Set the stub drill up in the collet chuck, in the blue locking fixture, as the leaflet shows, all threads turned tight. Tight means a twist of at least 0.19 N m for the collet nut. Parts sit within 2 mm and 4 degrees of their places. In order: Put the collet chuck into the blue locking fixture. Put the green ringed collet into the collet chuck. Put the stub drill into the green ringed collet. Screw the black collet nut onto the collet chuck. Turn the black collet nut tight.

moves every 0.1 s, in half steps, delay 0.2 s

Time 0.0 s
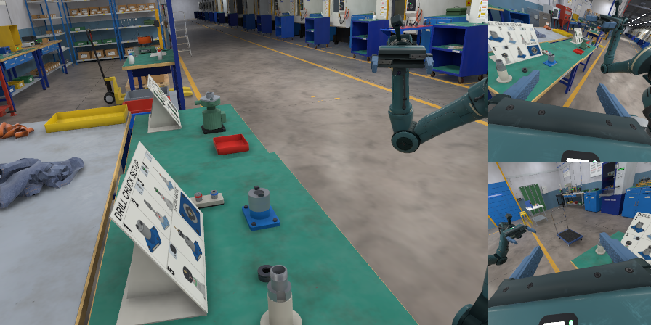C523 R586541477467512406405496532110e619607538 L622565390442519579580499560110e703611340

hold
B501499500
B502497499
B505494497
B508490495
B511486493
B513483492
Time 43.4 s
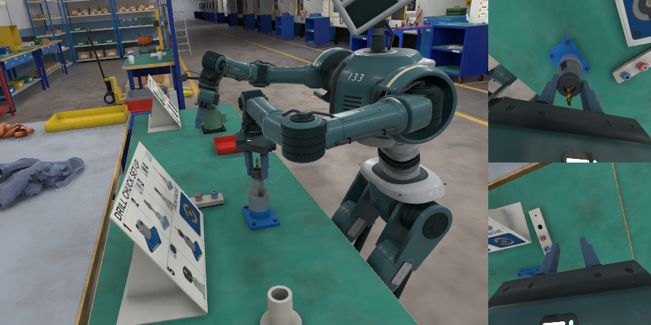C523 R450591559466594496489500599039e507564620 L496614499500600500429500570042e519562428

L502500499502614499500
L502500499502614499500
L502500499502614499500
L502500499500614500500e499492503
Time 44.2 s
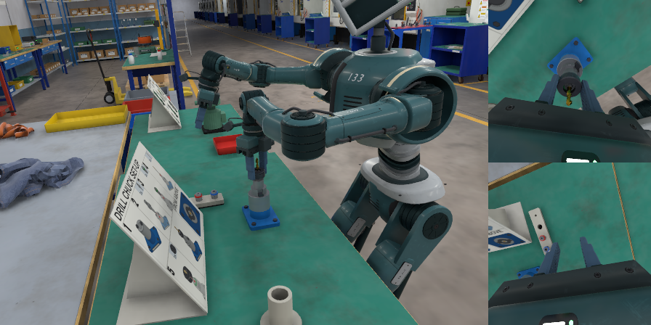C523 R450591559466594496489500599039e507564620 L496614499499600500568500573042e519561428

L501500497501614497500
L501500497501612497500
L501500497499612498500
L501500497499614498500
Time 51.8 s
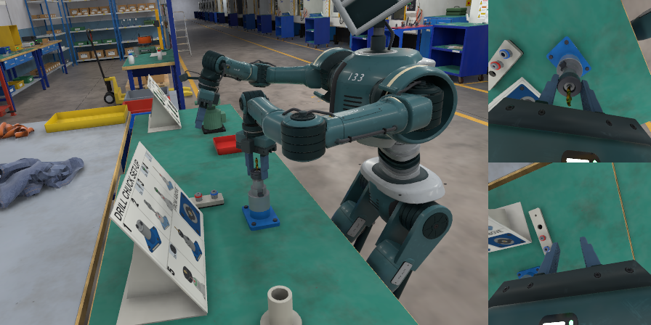C523 R450591559466594496489500599039e507564620 L496615499499600500568501427041e519562428

L501502497499614498500
L501502497499612498500
L499502498500612500500
L499502498500614500500
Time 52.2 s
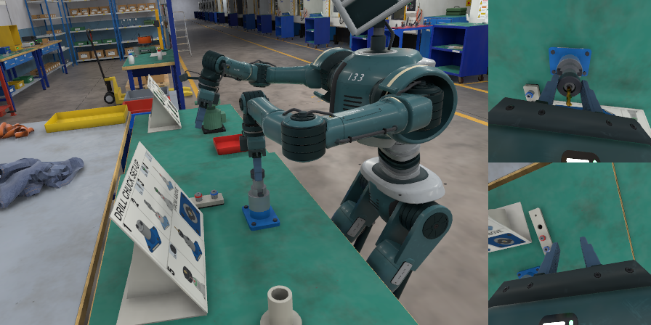C523 R450591559466594496489500599039e507564620 L496615499500600501493501400041e519562428

L499500498500612500500
L499500498500596500500
L499500498500554500500
hold
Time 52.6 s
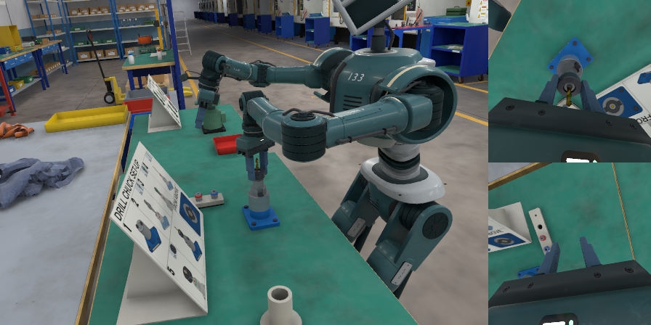C523 R450591559466594496489500599039e507564620 L496615499500600500429500430041e519562428

hold
L500500500500500500510
L500500500500500500509
hold
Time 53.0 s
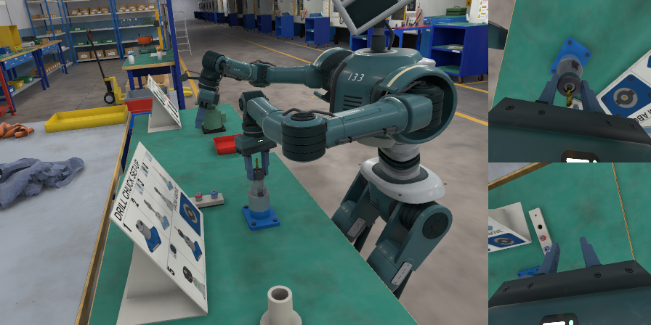C523 R450591559466594496489500599039e507564620 L496615499500600500414500449041e519562427

L500500500
L500500500500496500500
L500500500500462500500
L500500500500420500500
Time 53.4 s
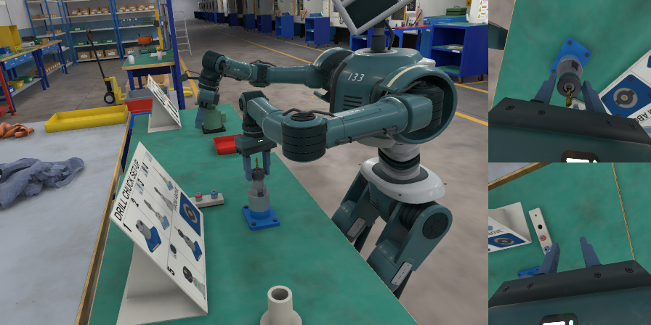C523 R450591559466594496489500599039e507564620 L496615499500600500414500449050e519562427

L501500502499394498500e499496503
L501500502499388498500
L500500500498388501500
L500500500498388501500
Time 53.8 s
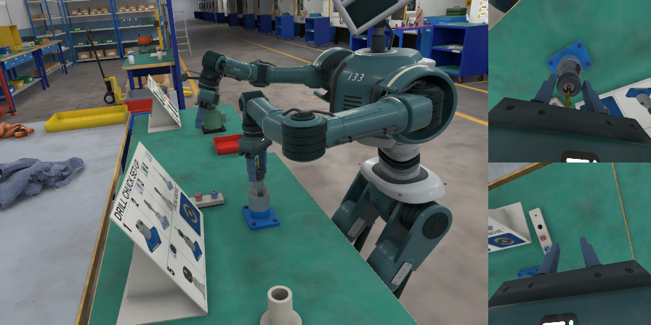C523 R450591559466594496489500599039e507564620 L496615499500600500448501415050e519562427

L500500500500388500500
L500500500500386500500
L500500500500386500500
L500500500500388500500
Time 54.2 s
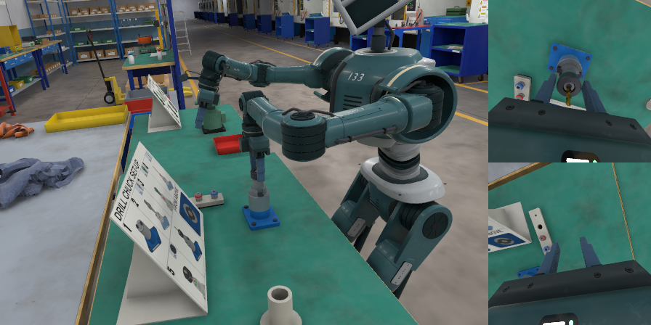C523 R450591559466594496489500599039e507564620 L496615499500600500537500407050e519561428

L500500500500390500500
L500500500498388501500
L500500500497388499500e498494505
L500500500500388500500
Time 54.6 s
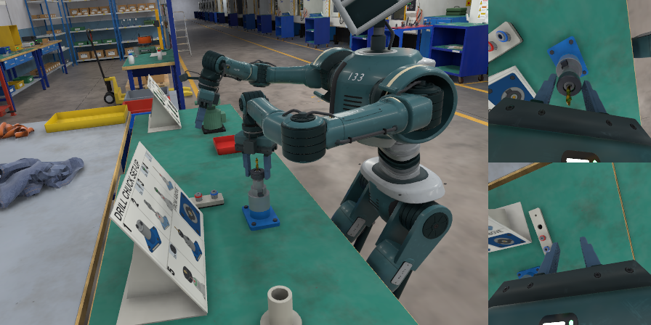C523 R450591559466594496489500599039e507564620 L496615499500600500593500463050e519562427

L500500500500388500500
L500500500500386500500
L500500500500388500500
L500500500498388501500
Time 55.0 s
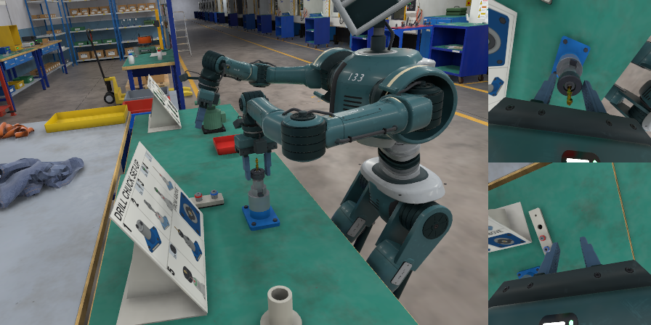C523 R450591559466594496489500599039e507564620 L496615499500600500590500543050e519562428

L500500500498388501500
L500500500500388500500
L500500500500386500500
L500500500499388498500
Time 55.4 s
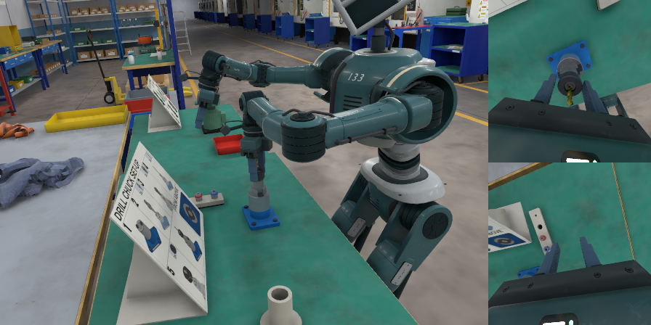C523 R450591559466594496489500599039e507564620 L496615499500600500530500595050e519562428

L500500500499388498500
L500500500498388501500
L500500500498388501500
L500500500500392500500e500496500
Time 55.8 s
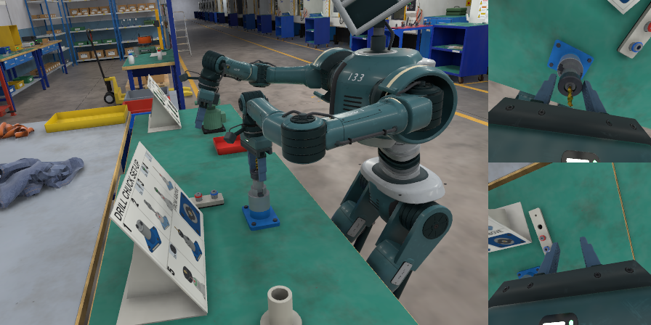C523 R450591559466594496489500599039e507564620 L496615499500600500450500587050e519563428

L500500500500424500500
L500500500500468500500
hold
L500500500500500500460
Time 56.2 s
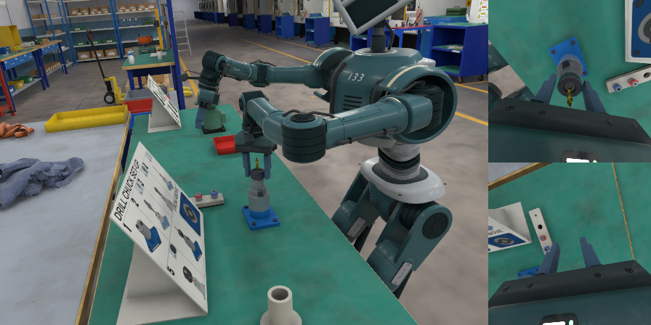C523 R450591559466594496489500599039e507564620 L496615499500600500408500540050e519562427

L500500500500500500460
L500500500500500500460
L500500500499500498490
L500500500500504500490
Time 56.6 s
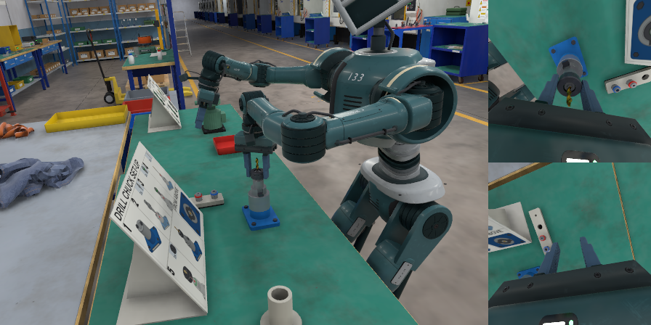C523 R450591559466594496489500599039e507564620 L496615499500600500408500539042e519562428

L502500499500538500490
L502500499500580500500
L502500499500606500500
L502500499500612500500
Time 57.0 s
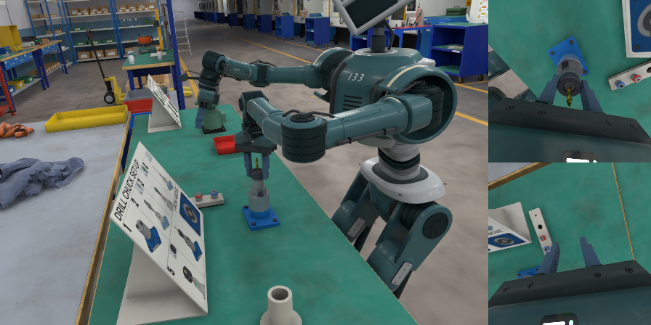C523 R450591559466594496489500599039e507564620 L496615499500600500412500548042e519562428

L502500499500614500500
L502500499502612499500
L502500499502612499500
L502500499500612500500
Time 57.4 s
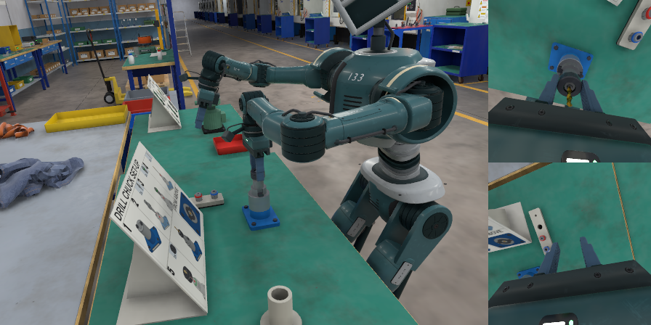C523 R450591559466594496489500599039e507564620 L496615499500600500483500599042e519562428

L502500499500614500500
L502500499499614498500
L502500499501614497500
L502500499501614497500
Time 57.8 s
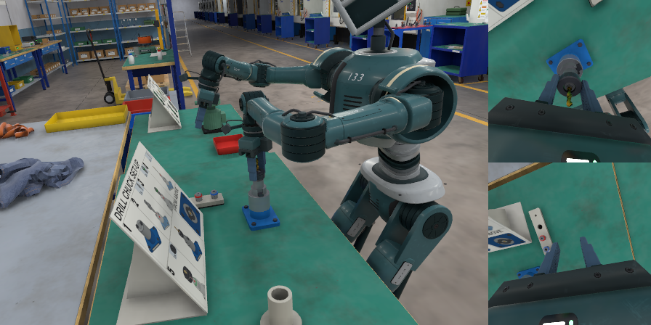C523 R450591559466594496489500599039e507564620 L496615499499600500551500586042e519562428

L502500499502612499500
L502500499502612499500
L502500499499612498500
L502500499499612498500
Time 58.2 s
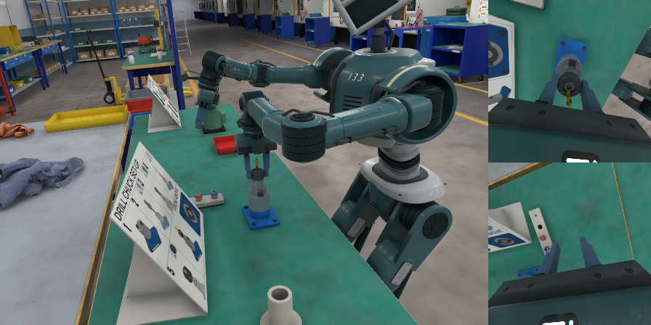C523 R450591559466594496489500599039e507564620 L496615499499600500599501510042e519562428

L501500497499612498500
L501500497501612497500
L501500497499612498500
L501500497499612498500
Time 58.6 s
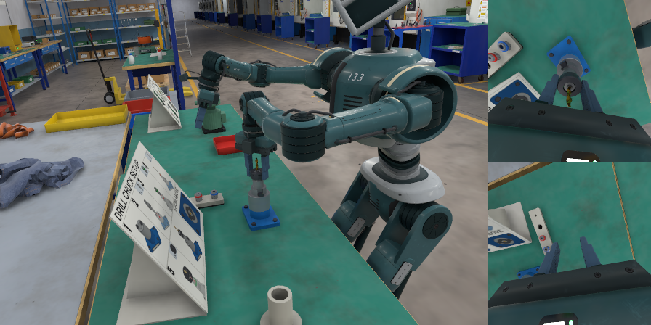C523 R450591559466594496489500599039e507564620 L496615499499600500575501434042e519562428

L501500497499612498500
L501500497499612498500
L499500498500612500500
L499500498500612500500
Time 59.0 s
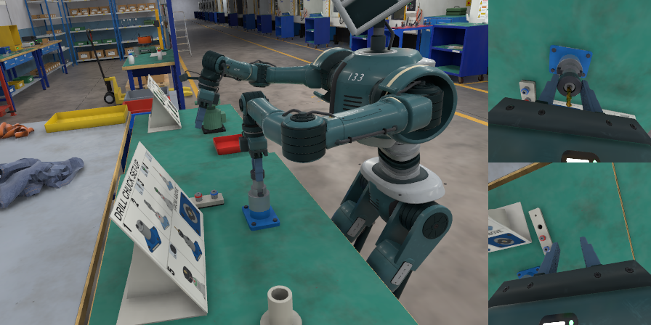C523 R450591559466594496489500599039e507564620 L496615499500600501503501400042e519562427

L500500500500612500500
L500500500500610500500
L500500500500576500500
L500500500500532500500
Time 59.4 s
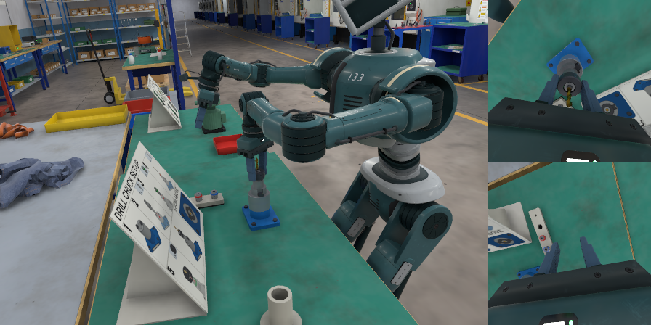C523 R450591559466594496489500599039e507564620 L496615499500600500429500429042e519562427

hold
hold
L500500500500500500510
L500500500500500500509
